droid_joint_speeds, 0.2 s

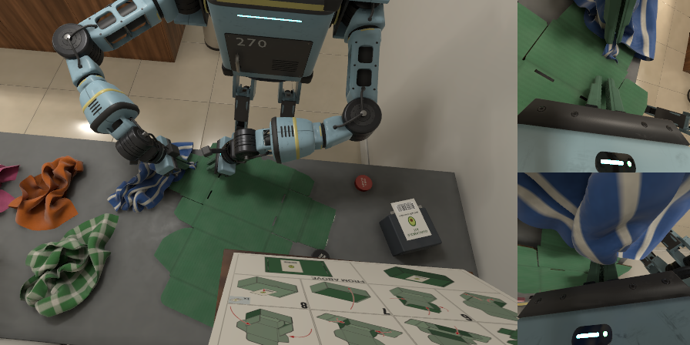R joints 94 55 -96 98 -72 67 -81, 429 -236 30, -22 42 -88, -90 -44 1, 4. L joints 91 7 -97 87 82 -45 -7, 422 -149 26, -4 -58 -82, -99 -7 10, 10. Torso joints 466. Base. Camera 858 29 896, -44 -2 -90, -10 99 3

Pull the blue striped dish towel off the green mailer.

[-0.08, 0.07, 0.11, 0.04, 0.17, -0.19, 0.11, 1.00, 0.06, 0.28, 0.14, 0.10, 0.30, -0.14, -0.52, 0.55, 0.002, 0.000, 0.000, 0.00]
